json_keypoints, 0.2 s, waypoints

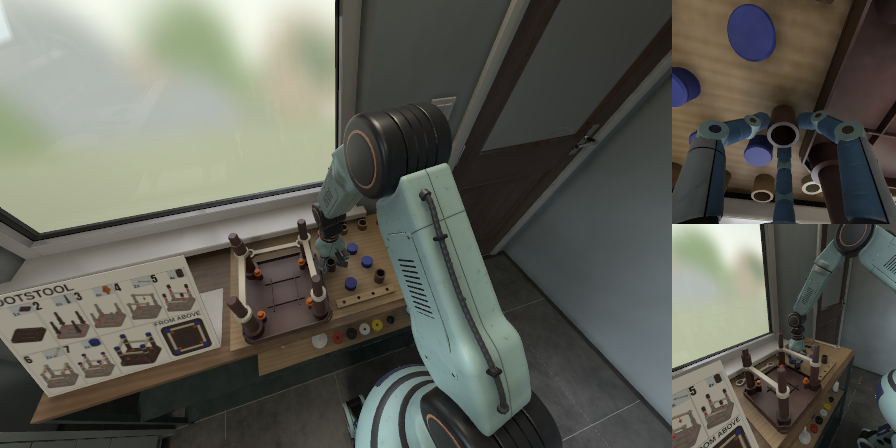R 463 79 50, 0 0 -100, 33 95 0, 36, tips 0 -27 146, 22 13 146, -22 13 146. Base. Camera 44 187 743, 63 -19 -75, -29 -96 0
{"arm": {"points": [463.0, 78.6, 170.4, 453.4, 52.0, 50.4, 471.8, 105.3, 50.4], "thumb": [0.0, -27.1, 145.9], "index": [22.4, 13.0, 146.3], "middle": [-22.0, 13.2, 146.4]}, "base": [0.0, 0.0, 0.000]}

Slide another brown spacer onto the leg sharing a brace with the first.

{"arm": {"points": [462.9, 78.6, 170.5, 454.5, 55.4, 50.5, 470.6, 101.8, 50.5], "thumb": [0.0, -24.9, 146.0], "index": [18.4, 11.0, 146.3], "middle": [-18.0, 10.1, 146.4]}, "base": [-0.1, 0.2, 0.000]}
